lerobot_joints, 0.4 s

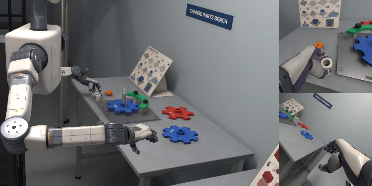R joints 16 60 -15 93 116 -50 -61, 559 -320 213, 31 40 -86, 53 68 50, 56, tips 15 11 125, 21 82 126, 4 82 125, -12 83 122, -27 85 109. L joints -43 18 54 101 65 -43 13, 235 605 33, 42 -27 -87, -55 -84 -1, 36, tips 15 -21 124, 24 -72 125, 6 -73 125, -10 -40 59, -21 -40 54. Torso joints 832. Base. Camera 548 -1542 887, -2 94 -35, 100 5 8
{"right_j1.pos": 16.5, "right_j2.pos": 60.0, "right_j3.pos": -14.7, "right_j4.pos": 93.2, "right_j5.pos": 115.7, "right_j6.pos": -49.7, "right_j7.pos": -61.0, "right_grip.pos": 58, "right_thumb_x.pos": 14.5, "right_thumb_y.pos": 11.4, "right_thumb_z.pos": 124.7, "right_index_x.pos": 21.0, "right_index_y.pos": 81.9, "right_index_z.pos": 125.7, "right_middle_x.pos": 4.1, "right_middle_y.pos": 82.5, "right_middle_z.pos": 125.4, "right_ring_x.pos": -12.4, "right_ring_y.pos": 82.7, "right_ring_z.pos": 121.7, "right_little_x.pos": -27.3, "right_little_y.pos": 84.6, "right_little_z.pos": 109.4, "left_j1.pos": -42.6, "left_j2.pos": 18.5, "left_j3.pos": 53.8, "left_j4.pos": 101.4, "left_j5.pos": 64.9, "left_j6.pos": -43.3, "left_j7.pos": 13.2, "left_grip.pos": 37, "left_thumb_x.pos": 15.2, "left_thumb_y.pos": -21.5, "left_thumb_z.pos": 124.1, "left_index_x.pos": 23.6, "left_index_y.pos": -72.1, "left_index_z.pos": 125.0, "left_middle_x.pos": 5.8, "left_middle_y.pos": -72.7, "left_middle_z.pos": 125.1, "left_ring_x.pos": -9.6, "left_ring_y.pos": -39.7, "left_ring_z.pos": 59.3, "left_little_x.pos": -21.0, "left_little_y.pos": -39.7, "left_little_z.pos": 53.8, "t1.pos": 831.6, "forward.pos": 0.0, "left.pos": 0.0, "turn_left.pos": 0.0}

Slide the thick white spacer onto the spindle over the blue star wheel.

{"right_j1.pos": 16.5, "right_j2.pos": 60.0, "right_j3.pos": -14.7, "right_j4.pos": 93.1, "right_j5.pos": 115.7, "right_j6.pos": -49.7, "right_j7.pos": -61.0, "right_grip.pos": 58, "right_thumb_x.pos": 14.6, "right_thumb_y.pos": 11.2, "right_thumb_z.pos": 124.7, "right_index_x.pos": 21.0, "right_index_y.pos": 82.1, "right_index_z.pos": 125.7, "right_middle_x.pos": 4.1, "right_middle_y.pos": 82.4, "right_middle_z.pos": 125.4, "right_ring_x.pos": -12.5, "right_ring_y.pos": 82.6, "right_ring_z.pos": 121.7, "right_little_x.pos": -27.4, "right_little_y.pos": 84.4, "right_little_z.pos": 108.8, "left_j1.pos": -43.8, "left_j2.pos": 19.0, "left_j3.pos": 55.7, "left_j4.pos": 106.8, "left_j5.pos": 62.2, "left_j6.pos": -46.6, "left_j7.pos": 19.1, "left_grip.pos": 23, "left_thumb_x.pos": 15.1, "left_thumb_y.pos": -35.1, "left_thumb_z.pos": 121.1, "left_index_x.pos": 23.0, "left_index_y.pos": -65.6, "left_index_z.pos": 124.1, "left_middle_x.pos": 5.8, "left_middle_y.pos": -64.6, "left_middle_z.pos": 123.0, "left_ring_x.pos": -10.1, "left_ring_y.pos": -41.1, "left_ring_z.pos": 56.5, "left_little_x.pos": -21.0, "left_little_y.pos": -40.7, "left_little_z.pos": 51.8, "t1.pos": 831.7, "forward.pos": -0.1, "left.pos": 0.0, "turn_left.pos": 0.0}
